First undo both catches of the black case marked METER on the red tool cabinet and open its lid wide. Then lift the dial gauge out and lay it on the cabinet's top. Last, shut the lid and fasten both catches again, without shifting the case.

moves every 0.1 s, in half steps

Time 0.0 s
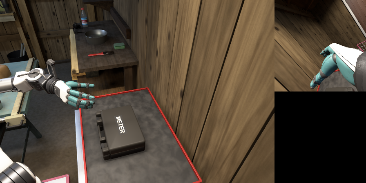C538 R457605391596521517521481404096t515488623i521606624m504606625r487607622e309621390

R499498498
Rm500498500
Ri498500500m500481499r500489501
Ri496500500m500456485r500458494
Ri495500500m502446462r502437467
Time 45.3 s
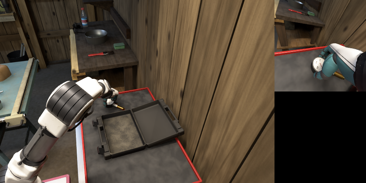C538 R457684467482598509547500588054t515513624i524581625m506582625r490542556e451585353

R497502497
hold
hold
Rt501517498i499492500m500491499
Rt499500500i500499500m500499500
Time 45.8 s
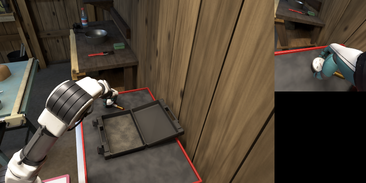C538 R457684467482598509547500588054t515512624i524581625m506582625r490542556e451585354

Rt500498500i500502500m500502500
Rt500496500i500504500m500504500
Rt500490500i500510500m500510500r500499502
Rt500487500i500512500m500512500r500499505
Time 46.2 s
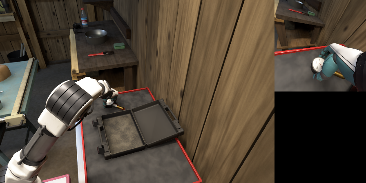C538 R457684467482598509547500588066t515506624i524586626m507587626r490542556e451585354

Rt500492500i500507500m500506500r500499506
Rt500498500r500499506
R499488498t500502500r500499505
R499470498
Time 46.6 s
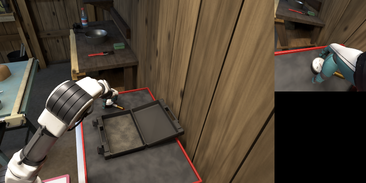C538 R457684467482598509547500588080t515499624i524594625m507594626r490540563e451585353

R499450496t500503500i500499500m500499499r500500502e500496479
R497430497t501513501i499493501m500493500r500500499
R498418499t500504500i500495500m500496500r500500501
R499412498t500507500i500496500m500496500r500501500e501496470
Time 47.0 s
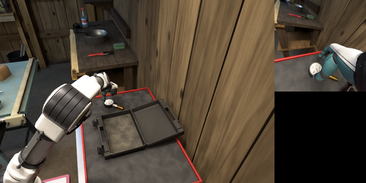C538 R457670467482598509547500588066t515508625i523588626m506589625r490540565e451584347

R499418498t500499499r500500501e497494478
R497434497t500505500i500498500m500495500
R497460497t500498500i500499500m500499500
Rm500501500
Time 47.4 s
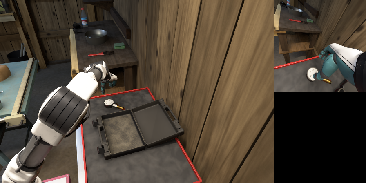C538 R457657467482598509547500588061t515510625i524587626m506585625r490540566e451583343

R499494498i500501500
hold
hold
hold
R506494498502502499500
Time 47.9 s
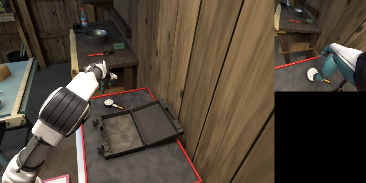C538 R457656467482598509547500588065t515507625i524587626m506587625r490540566e451583343

R516488499506506498500
R529482498510510497500
R541476498511514497500e496496487
R554468498516518497500e499498484
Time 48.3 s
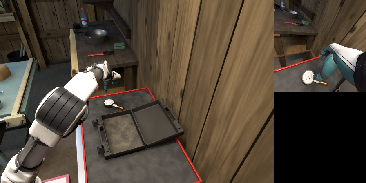C538 R463654468484597516553494585065t515507625i524587626m506587625r490540566e450582341

R566460497520520496500e496496480
R573454492524522495500e491492478
R580448488526524496500e489492476
R588438481528524496500e486490473
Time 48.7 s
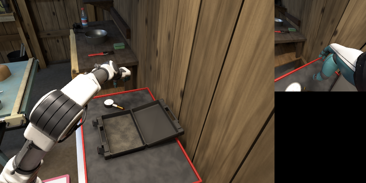C538 R480644468491593534566480573066t515507625i524587626m506587625r490540566e448581336

R589434475530524495500e483488472
R589428469534522496500e481488470
R579430465534518500500e483490472
R572430463533516505500e486492473
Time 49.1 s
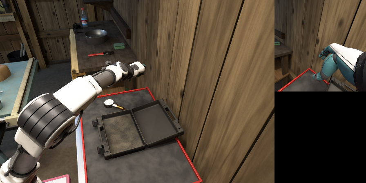C538 R499630463499583556575464555066t515507625i524587626m506587625r490540566e445579330

R557438466533512507500e489494476
R543446470533508513500e494498479
R532456474531504520500e500502481
R524464476528502525500e511508480
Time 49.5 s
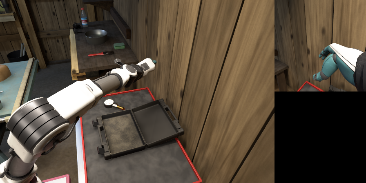C538 R509618458496568574582460541066t515507625i524587626m506587625r490540566e443578325

R518468478528502529500e514512479
R514472477526500532500e514512479
R512478471523496535500e514512479
R511486467518494538500e514514477
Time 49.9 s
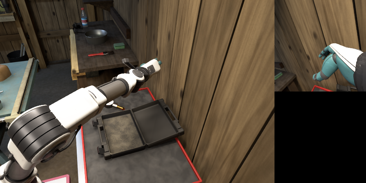C538 R512612454482550585590473535066t515507625i524587626m506587625r490540566e445580320

R510492464515496543500e514514477
R507496462513498544500e512512478
R508502458509498543500e510512478
R511510455505498544500e510512478
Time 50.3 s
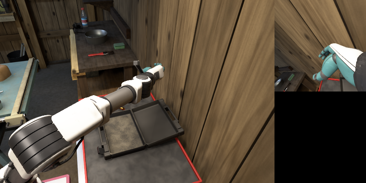C538 R513612446467534588594499535066t515507625i524587626m506587625r490540566e447583315

R513516452499500546500e508512479
R512520450496502547500e508512479
R515524447493506546500e506512477
R517528445491510547500e506510479
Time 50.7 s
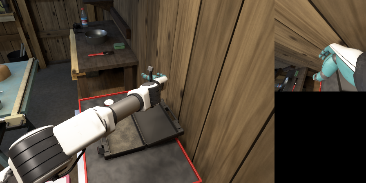C538 R516617436459522588589532533066t515507625i524587626m506587625r490540566e449585309

R518532442489512545500e504510480
R520536442486514544500e506512479
R521538439484518543500e504512480
R523536439483520541500e503510482
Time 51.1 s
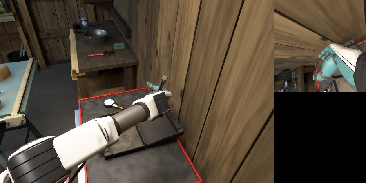C538 R521625424462518591576563519066t515507625i524587626m506587625r490540566e449588304

R523536439484522536500e504510484
R523538439483524534500e504510484
R523538437483526532500e504510484
R523534439482526529500e502508487
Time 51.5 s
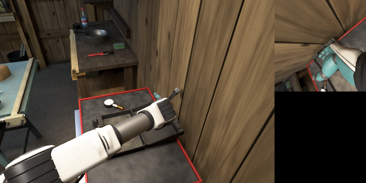C538 R527634411474521594558582498066t515507625i524587626m506587625r490540566e449589300

R522530441483524526500e503508489
R520528444486524523500e503508489
R519526446486524521500e501506489
R515522454486522517500e501506491
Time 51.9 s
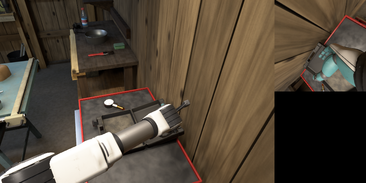C538 R532641399487528595540589479066t515507625i524587626m506587625r490540566e449591297

R514518458490520514500e501506491
R511514461491518511500e501504491
R508510466492514509500e501504496
R507508475494510506500e501502498
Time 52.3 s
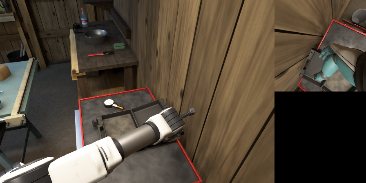C538 R536645391497534594528590468066t515507625i524587626m506587625r490540566e449592295

R504504484495508504500e502502499
R499500490e502502499
R498498494e502502499
Re502502501
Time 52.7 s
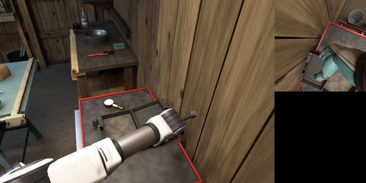C538 R537647389500536593525590465066t515507625i524587626m506587625r490540566e449592294

hold
hold
R509514501i500499500
R521534506i500501500
R533552511t500505500i500499500m500497500r500500499
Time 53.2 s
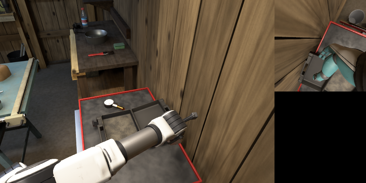C538 R539650390500537593525590465066t515507625i524587626m506587625r490540566e452594295

R537560512t500501500m500499500r500500501
R540564513t500508500i500496500m500496500r500500499
R540564513t500499500i500498500m500499500r500500501
R538562516
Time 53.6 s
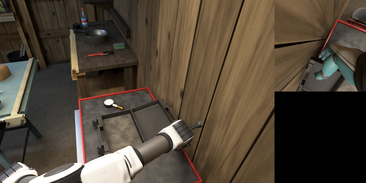C538 R548664393500536593526590465058t515512625i524585626m506584625r490540566e462602298

R535560519m500501500
R519538528502502499500m500501500
R500518535r500500499
R489504539500500500500
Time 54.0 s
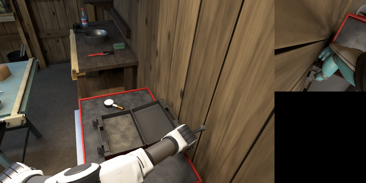C538 R552674399500536593525590465060t515509625i524585626m507582625r490540566e469608303

R486504538m499505501
R488502531
R488498522502500499500m499507501
R490490514503498495500m499508501
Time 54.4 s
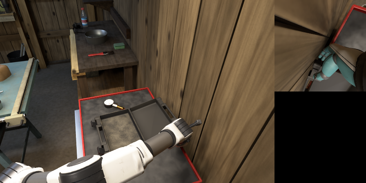C538 R550674406500537593526590465060t515509625i524585626m507581625r490540566e469607307

R491478505501494491500m499508500
R489466499500492485500
R488458495499490477500i500501500
R486452494500488473500t500507500i500497500m500494500r500500499
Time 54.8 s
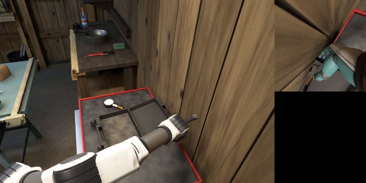C538 R549668407499537593538586466064t515508625i524585626m506590625r490540566e466603306

R484450495499486471500t500508500m500493500r500500498
R481452491499486469500t500508499i500496499m500494499r500500497
R479452492499484469500t500497500i500500499m500497500r500500501
R476456491499484469500
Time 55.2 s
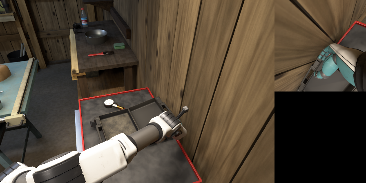C538 R545659406497539592560575470052t515516624i524581625m506583625r490540564e459597302

R476456489499486469500t500495500i500501500
R471458486499486469500r500500501
R470460484499484469500m500499500e469490466
R468462485499484469500
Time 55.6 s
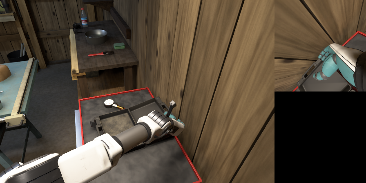C538 R539650403496541591578558477057t515511624i524582625m506583625r490540566e451592296

R468464485499484471500t500502500i500499501
R464464484499484471500t500501500
R463466482499484469500t500501500i500499500m500499500
R459468481499484469500
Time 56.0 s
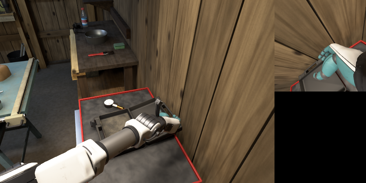C538 R532643400495543590592538487055t515512624i524582626m506582625r490540566e443590290

R456472480499484469500t500501500
R456474478499484471500
R453474477499484471500t500501500i500499500m500499500
R451476475499484471500
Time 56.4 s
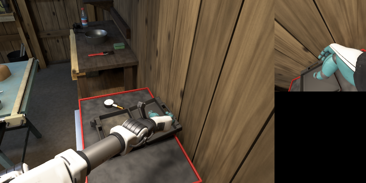C538 R522638396495545589599516498054t515512624i524581625m506581626r490540566e434589281

R449480476499482469500t500501500
R450482473497482470500
R448484472498482471500
R448486468498482471500
